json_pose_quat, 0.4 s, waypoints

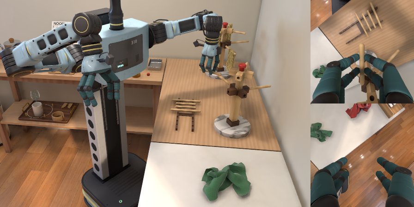R 452 -372 431, 37 -13 -92, 1 -99 14, 66, tips 19 -41 131, 19 41 131, -19 41 131, -19 -41 131. L 387 270 292, 0 0 -100, -14 99 0, 8, tips 18 11 130, 19 -13 131, -19 -12 131, -19 12 131. Base. Camera 1120 -798 897, -61 59 -53, 70 72 0
{"right": {"position": [0.452, -0.372, 0.431], "rotation": [0.067, 0.980, 0.016, 0.187], "gripper": 0.066, "thumb": [0.019, -0.041, 0.131], "index": [0.019, 0.041, 0.131], "middle": [-0.019, 0.041, 0.131], "ring": [-0.019, -0.041, 0.131]}, "left": {"position": [0.387, 0.270, 0.292], "rotation": [0.001, -0.068, 0.998, 0.002], "gripper": 0.008, "thumb": [0.018, 0.011, 0.130], "index": [0.019, -0.013, 0.131], "middle": [-0.019, -0.012, 0.131], "ring": [-0.019, 0.012, 0.131]}, "base": [0.000, 0.000, 0.000]}

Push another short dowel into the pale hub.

{"right": {"index": [0.019, 0.042, 0.131]}, "left": {"position": [0.403, 0.281, 0.311], "rotation": [0.000, -0.176, 0.984, 0.002], "gripper": 0.000, "thumb": [0.018, 0.008, 0.129], "index": [0.019, -0.005, 0.127], "middle": [-0.019, -0.005, 0.128], "ring": [-0.019, 0.004, 0.128]}}
